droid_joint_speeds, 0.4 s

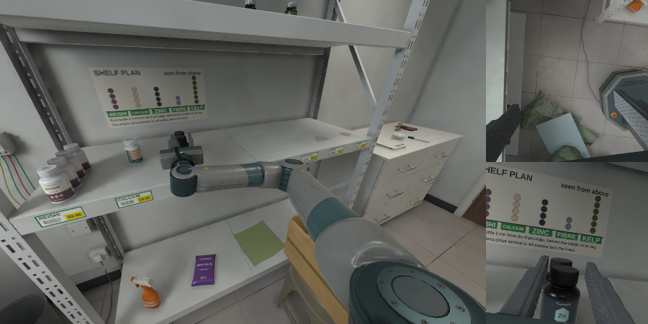R joints 76 42 -76 116 -16 -93 -99, 776 -294 872, 92 -38 14, -38 -92 1, 51. L joints -19 146 19 48 138 -115 -11, 504 551 1104, 0 0 -100, 0 -100 0, 128. Torso joints 603. Base. Head -40 28. Camera 125 -58 1107, 68 -57 -46, -64 -77 0

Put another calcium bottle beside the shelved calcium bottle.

[-0.02, 0.37, 0.25, 0.41, 0.48, -0.07, 0.04, 0.60, 0.00, 0.00, 0.00, 0.00, 0.00, 0.00, 0.00, 0.00, 0.000, 0.000, 0.000, 0.000, 0.00, 0.00]
